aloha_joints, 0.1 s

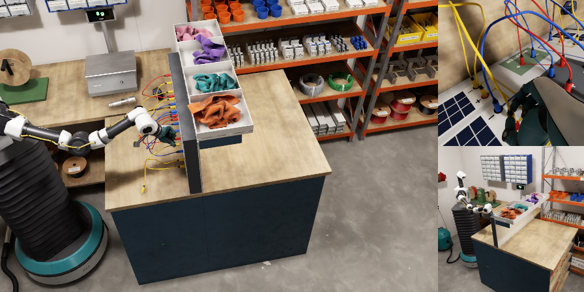R joints 51 44 56 37 -77 -106, 562 -661 229, 38 -68 -63, 47 73 -50, 2, tips 17 35 106, 18 58 108, 6 45 63, -10 44 56, -22 42 51. Torso joints 427. Base. Camera -225 -1795 1691, 46 49 -73, 71 -71 -3
[0.887, 0.765, 0.981, 0.649, -1.349, -1.848, 0.02, 0.017, 0.035, 0.106, 0.018, 0.058, 0.108, 0.006, 0.045, 0.063, -0.010, 0.044, 0.056, -0.022, 0.042, 0.051, 0.427, 0.000, 0.000, 0.000]

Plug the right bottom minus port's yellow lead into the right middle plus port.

[0.924, 0.753, 0.928, 0.629, -1.336, -1.876, 0.00, 0.017, 0.047, 0.100, 0.020, 0.046, 0.101, 0.006, 0.045, 0.063, -0.010, 0.044, 0.055, -0.021, 0.042, 0.051, 0.427, 0.000, 0.000, 0.000]
